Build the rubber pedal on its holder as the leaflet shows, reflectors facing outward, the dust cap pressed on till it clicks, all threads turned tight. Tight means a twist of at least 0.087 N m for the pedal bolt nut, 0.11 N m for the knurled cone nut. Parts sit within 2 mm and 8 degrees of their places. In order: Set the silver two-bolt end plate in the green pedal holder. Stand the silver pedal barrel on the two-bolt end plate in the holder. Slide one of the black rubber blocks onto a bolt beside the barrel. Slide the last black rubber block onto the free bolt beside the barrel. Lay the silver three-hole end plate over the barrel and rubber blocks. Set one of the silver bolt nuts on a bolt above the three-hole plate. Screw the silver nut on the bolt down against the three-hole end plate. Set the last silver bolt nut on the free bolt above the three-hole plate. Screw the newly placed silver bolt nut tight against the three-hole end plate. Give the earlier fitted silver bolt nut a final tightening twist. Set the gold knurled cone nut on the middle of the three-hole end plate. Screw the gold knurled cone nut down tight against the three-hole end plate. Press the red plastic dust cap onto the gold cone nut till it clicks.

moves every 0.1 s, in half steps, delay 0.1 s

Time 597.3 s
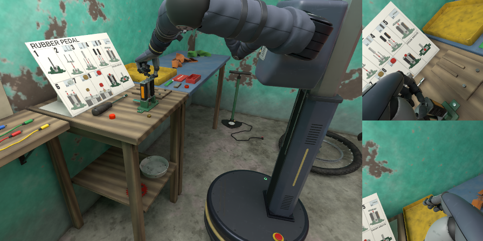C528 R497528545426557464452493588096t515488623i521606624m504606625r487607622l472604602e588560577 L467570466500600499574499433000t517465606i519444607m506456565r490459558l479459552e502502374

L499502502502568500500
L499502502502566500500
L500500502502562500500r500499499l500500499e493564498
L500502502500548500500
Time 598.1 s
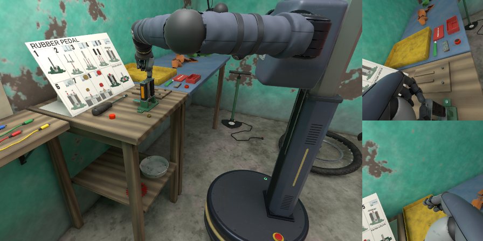C528 R497528545426557464452493588096t515488623i521606624m504606625r487607622l472604602e588560577 L467570467501600500511500401001t518465606i519445608m506455563r490458556l478458551e502515372

hold
L500502500500498500500t500497498i500503498
L500502500500494500500t500499500i500501500
L500502498498486500500t500501500i500499500
L500502498498464500500t500503500i500497500
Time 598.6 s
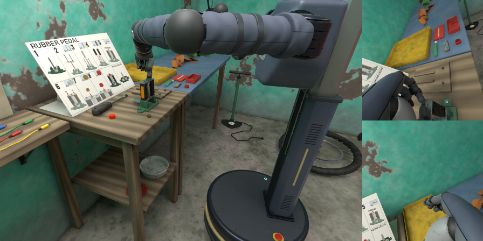C528 R497528545426557464452493588096t515488623i521606624m504606625r487607622l472604602e588560577 L467570467501600500513500401001t517465606i519445608m506455563r490458556l478458551e502515372

L500502498500444500500t500504501i500496500
L501500496500434500500t500503500e504476493
L501498498500430500500t500499500i499497500m500501505r500501504l500501501
L500498498500426500500m500502507l501502505
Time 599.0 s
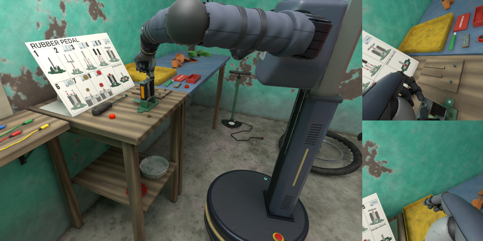C528 R497528545426557464452493588096t515488623i521606624m504606625r487607622l472604602e588560577 L467571466501600499548499413006t517469607i519441608m506455563r490458556l478458551e503509370

L500498500500420500500m500502508r500503504l500501504
L502500500498414500500m500500506r500501505l500501503
L504500499498408500500m500500502l500500502
L501500498498406500500m500499502r500499503e485492576
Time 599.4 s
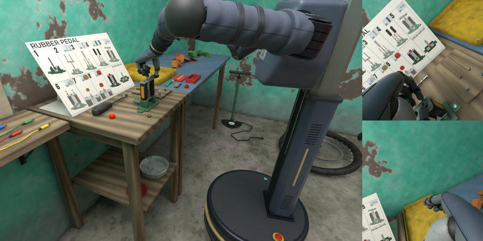C528 R497528545426557464452493588096t515488623i521606624m504606625r487607622l472604602e588560577 L467570466501600500589499455004t517467606i518439608m506457572r490460562l478460555e501507376

L501500498498404500500r500500502l501500502
L504500499498406500500r500500502
L504502501498418500500m500500501l500500502e494508578
L504500501498434500500
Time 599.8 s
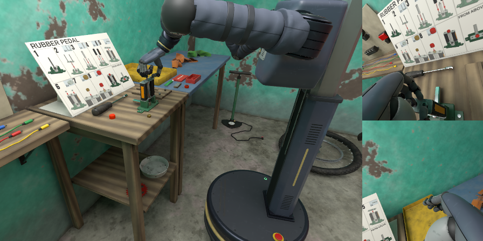C528 R497528545426557465452493588096t515488623i521606624m504606625r487607622l472604602e588560577 L468570465500600501597500525005t517467606i518439608m506456574r490460565l479460558e498507392

L504500499498454499500l500500501
L502502500500472498500
hold
hold
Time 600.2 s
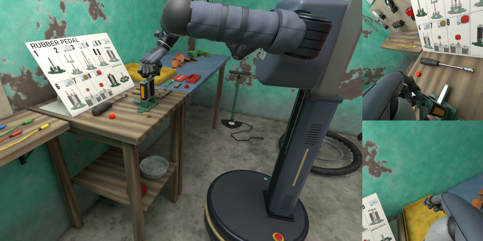C528 R497528545426557464452493588096t515488623i521606624m504606625r487607622l472604602e588560577 L468570465500600500581500559004t517467606i518439608m506456574r490460566l478460559e498508401

Lt500499500i500501500
Lt500495500i500505500
hold
L500498498500502500500t500501500i500505500
L500500498i500501500
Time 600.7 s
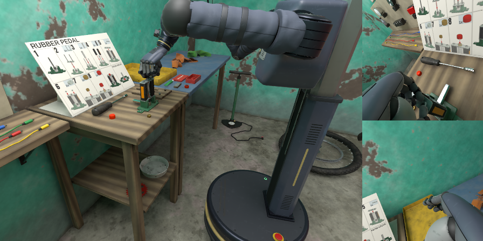C528 R497528545426557464452493588096t515488623i521606624m504606625r487607622l472604602e588560577 L468570465500600500580500559000t517465607i518442608m506456574r490460566l478461559e498509402

L500500498500504500500t501499498i501502498m500500499r500500499
L500500500500506500500t501496497i501504497m500500497r500500497l501500498
L500500500500514500500
L498500500500538500500t500497499i500503499m500500497r500500497l501500497e501486471
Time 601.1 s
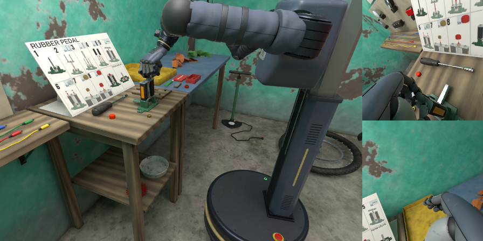C528 R497528545426557464452493588096t515488623i521606624m504606625r487607622l472604602e588560577 L468570465500600500582500557000t518465605i519444607m506456573r490460565l479461558e498508401

L498500500500566500500t500496499m500500497r500500497
L498502500500590500500i500504499m500500497r500500497l500500498
L496502501502606500500m500500497r500500497l500500498e510498407
L496502501502612500500
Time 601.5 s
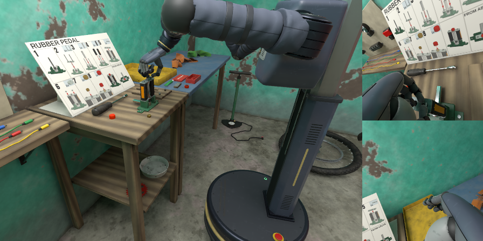C528 R497528545426557464452493588096t515488623i521606624m504606625r487607622l472604602e588560577 L468570465500600499599500514000t517465606i519444607m507456569r490460561l479460555e499506389

L499502502500610500500i501504498m500500497r500499497l500499498e518498422
L499502502500594500500
L499502502502580500500m500500497r500499498l500499498e510500467
L499502502501572498500
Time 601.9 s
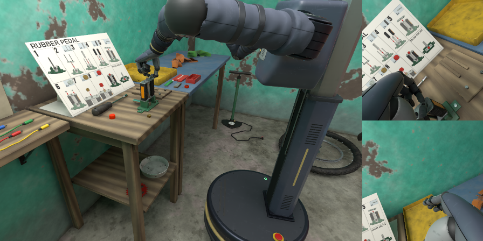C528 R497528545426557464452493588096t515488623i521606624m504606625r487607622l472604602e588560577 L467570466500600499579499439000t517465606i519444607m507456565r490459558l479460553e502506373

L499502502502570500500m500499498r500499499l500499499
L500502502502570500500
L500502502502562500500e493548506
L500502502500546500500r499499499
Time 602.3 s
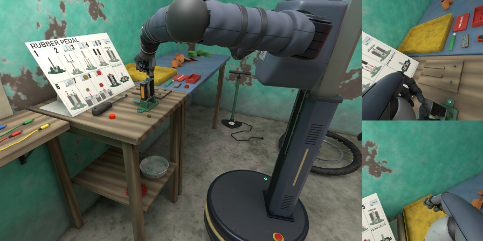C528 R497528545426557464452493588096t515488623i521606624m504606625r487607622l472604602e588560577 L467570466500600499536499407000t517465606i519445607m507455563r490458557l478458551e502510370

L500502500500530500500
hold
hold
L500502500500500500500
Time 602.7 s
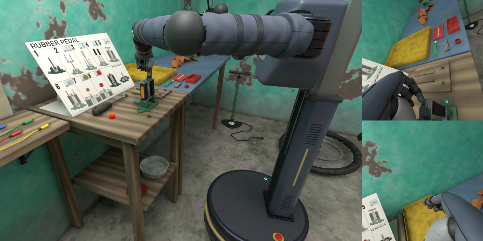C528 R497528545426557464452493588096t515488623i521606624m504606625r487607622l472604602e588559577 L467570467501600500512500401000t517465606i519445607m507455563r490457556l478458551e502515372

hold
L500502500500498500500t500497499i500502499
L500502500500494500500t500499500i500501500
L500502498500482500500t500501500i500499500
L500502498498460500500t500503501i500497500
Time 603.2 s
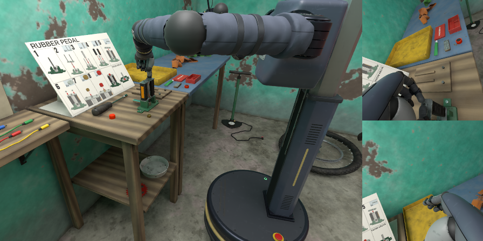C528 R497528545426557464452493588096t515488623i521606624m504606625r487607622l472604602e588560577 L467570467501600500516500401000t517465606i519445607m507455563r490457556l478458551e502515371

L499502496498442500500t500504500i500496500
L501498498500434500500
L501498498500430500500t500499500i499497500m500501504r500500503l501502502
L501498498500424500500t500499500m500502507r500501504l500501503
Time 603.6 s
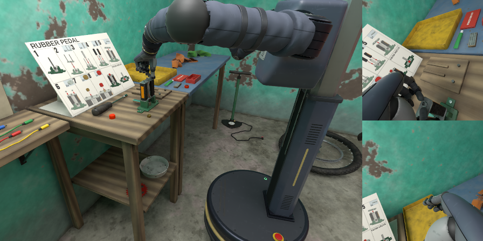C528 R497528545426557464452493588096t515488623i521606624m504606625r487607622l472604602e588560577 L467571466501600499562499421005t517469606i519440607m507456564r490458557l478459552e502507371

L501498498500418502500m500502507r501503504l500502506
L502500500500412502500m500500506r500501505
L502500500500408500500m500499504r500501505l500500503
L502500500498406500500m500500502r500500504l501500502
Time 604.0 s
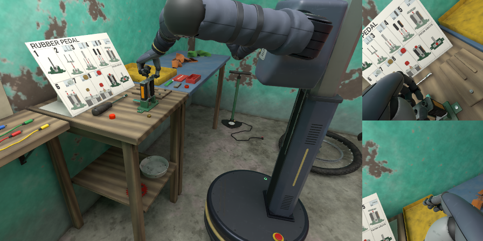C528 R497528545426557464452493588096t515488623i521606624m504606625r487607622l472604602e588560577 L467570465500600500594500467005t517468606i518439607m507457572r490460562l478461557e501506376

L502500500498404499500m500500502e488496585
L504500499498408499500r500500501
L504500499498420500500r500500501l500500501
L506502501498436499500
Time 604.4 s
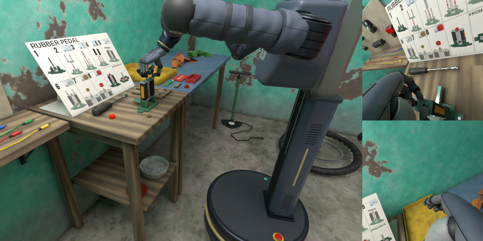C528 R497528545426557465453493588096t515488623i521606624m504606625r487607622l472604602e588560577 L468570465500600500594500535005t517468606i518439607m507457574r490460566l479461559e498506393

L504500499498458499500
L502500500500476498500
hold
hold
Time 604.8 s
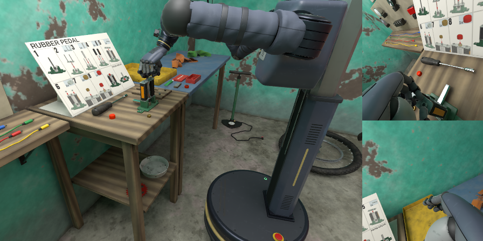C528 R497528545426557464452493588096t515488623i521606624m504606625r487607622l472604602e588560577 L468570465500600500580500560005t517468606i518439607m507457574r490460566l478461560e498508401

hold
Lt500495500i500505500
L500500500499502502500
Li500505500
L500500498500502500500t501503500i501505500
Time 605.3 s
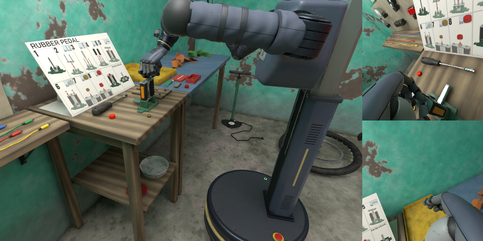C528 R497528545426557464452493588096t515488623i521606624m504606625r487607622l472604602e588560577 L468570465500600499580501559000t517465606i518443608m507457574r490460566l478461560e498508402

L500502498t500502499i500501499
L500502500500504500500t501498498i501502498m500499498r500500498l501500498
L500500502500506500500i500502498m500500497r500500497
L500500500500514500500m500500497r500500497l501500497e501488487
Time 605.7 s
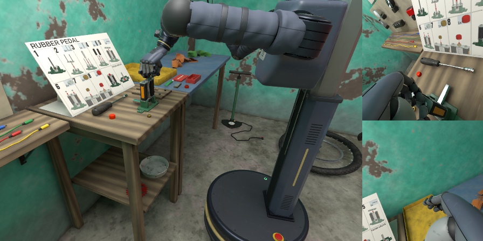C528 R497528545426557464452493588096t515488623i521606624m504606625r487607622l472604602e588560577 L468570465500600499582501557000t518466605i519444607m507456573r490460565l479461559e498508401

L498500500500538500500t500497500i500503499m500500497r500500497
L498500500500566500500t500497499i501504498m500500497r500500497l500500498
L498500500501590498500t500496499i501505498m500500497r500500497l500500498
L496502501501606498500m500500497r500500497l500499498e510498407
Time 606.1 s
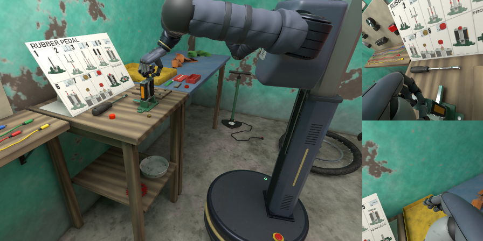C528 R497528545426557464452493588096t515488623i521606624m504606625r487607622l472604602e588560577 L468570465500600499597500524000t517465606i519444607m507457569r490460561l479461556e498506394

L496502501502612500500
L499502502500610500500m500500497r500499497l500499498e518496422
L499502502502594500500e516490447
L499502502502580500500
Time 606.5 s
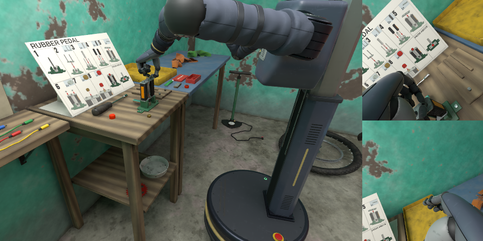C528 R497528545426557464452493588096t515488623i521606624m504606625r487607622l472604602e588560577 L467570466500600499583499445000t517465606i519444608m507456565r490459558l479459553e501506376

L499502502502572500500m500499498r499499499l500499498
L499502502502570500500
L500500502500570500500
L500500502500562500500t501497499i501504498m500500501r500499500l500500501
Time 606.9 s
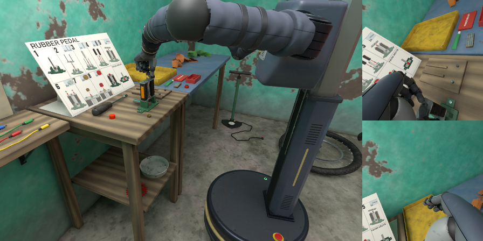C528 R497528545426557464452493588096t515488623i521606624m504606625r487607622l472604602e588560577 L467570466500600499542499409000t517465606i519444608m507456563r490459557l478458551e503508370

L500502502502546500500
L500502500502530500500t501496498
L502502500500514502500
hold
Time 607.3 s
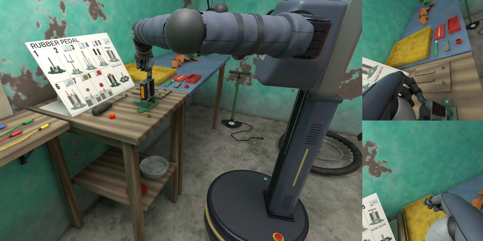C528 R497528545426557464452493588096t515488623i521606624m504606625r487607622l472604602e588560577 L467570467501600500512500401000t518465606i519445608m507456564r490458557l478459552e502514371

Lm500499499r500499499l501500499
hold
Lt500497499i500503499m500500499
L500502500500494500500t500499500i500501500m500501501r500501500l500500501
L500502498500480500500t500501500i500499500r500501501
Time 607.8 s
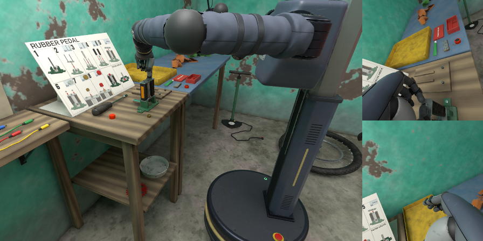C528 R497528545426557464452493588096t515488623i521606624m504606625r487607622l472604602e588560577 L467570467500600500512500401001t517465606i519445608m507455563r490457556l478458551e502515371

L500502498498460500500t500503501i500497500
L500502498498442500500t501504500i500496500
L501500498500434500500t500501500e503472497
L501498498500430500500i499497500m500500503r500500502l500501502
